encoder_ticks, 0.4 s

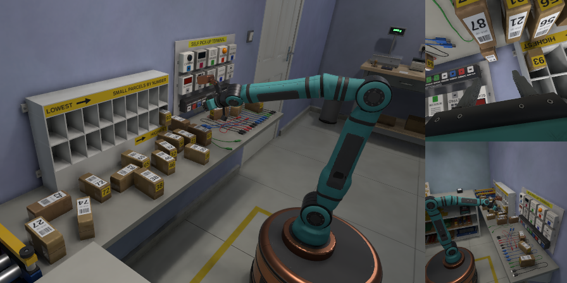R joints 10 -11 118 -36 20 43, 698 -159 190, 77 -34 -54, 41 91 1, 69. Base. Camera 387 1201 728, 15 -88 -46, -97 -21 9
2163,1926,3390,1638,2274,2532,69,0,0,2048

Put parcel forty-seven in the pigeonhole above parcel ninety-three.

2317,1901,3405,1990,2249,2119,69,0,0,2048
